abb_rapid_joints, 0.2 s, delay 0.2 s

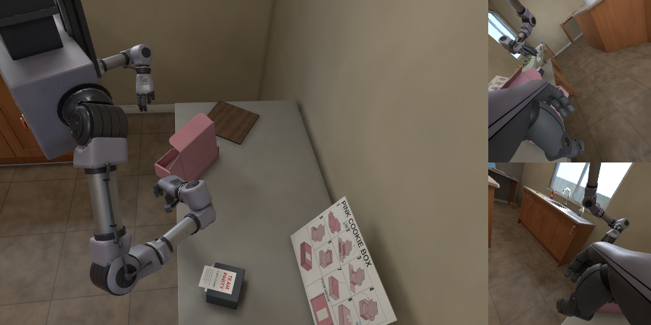R joints -30 38 114 -96 80 100, 172 -192 226, -20 21 -96, 3 98 21, 36, tips 15 21 124, 23 73 125, 5 73 125, -11 40 66, -27 38 59. L joints 12 33 66 -116 109 52, 371 348 172, -3 -6 -100, 47 88 -7, 47, tips 15 -16 124, 23 -78 125, 5 -78 125, -11 -41 66, -27 -38 59. Torso joints 629. Base. Camera -90 -852 1252, 44 47 -76, 79 -61 8
T_ROB_R: MoveAbsJ [-30.5,38.1,114.2,-96.1,79.9,99.8], vmax, fine, tool0;
T_ROB_R: g_MoveTo 36.4;
T_ROB_R: Set_thumb [14.7,21.2,124.4];
T_ROB_R: Set_index [22.8,72.6,125.0];
T_ROB_R: Set_middle [5.0,72.6,125.4];
T_ROB_R: Set_ring [-11.3,39.9,65.9];
T_ROB_R: Set_little [-27.0,37.5,59.2];
T_ROB_L: MoveAbsJ [12.4,33.1,65.8,-116.3,109.0,51.8], vmax, fine, tool0;
T_ROB_L: g_MoveTo 46.7;
T_ROB_L: Set_thumb [14.8,-16.1,124.2];
T_ROB_L: Set_index [23.3,-77.7,125.4];
T_ROB_L: Set_middle [5.0,-77.8,125.0];
T_ROB_L: Set_ring [-11.4,-40.5,65.6];
T_ROB_L: Set_little [-27.1,-37.7,59.2];
Set_torso [628.5];
Set_base [0.0,0.0,0.0];

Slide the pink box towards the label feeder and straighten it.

T_ROB_R: MoveAbsJ [-30.4,38.4,114.1,-95.9,79.7,99.7], vmax, fine, tool0;
T_ROB_R: g_MoveTo 36.6;
T_ROB_R: Set_thumb [14.6,21.1,124.4];
T_ROB_R: Set_index [22.7,72.4,124.9];
T_ROB_R: Set_middle [5.0,72.8,125.4];
T_ROB_R: Set_ring [-11.5,40.2,65.5];
T_ROB_R: Set_little [-27.4,37.8,58.9];
T_ROB_L: MoveAbsJ [12.5,32.9,65.7,-116.4,108.9,51.8], vmax, fine, tool0;
T_ROB_L: g_MoveTo 46.6;
T_ROB_L: Set_thumb [14.8,-16.2,124.2];
T_ROB_L: Set_index [23.3,-77.2,125.4];
T_ROB_L: Set_middle [5.0,-78.2,125.0];
T_ROB_L: Set_ring [-11.4,-40.5,65.7];
T_ROB_L: Set_little [-27.1,-37.7,59.1];
Set_base [-84.0,47.9,6.2];
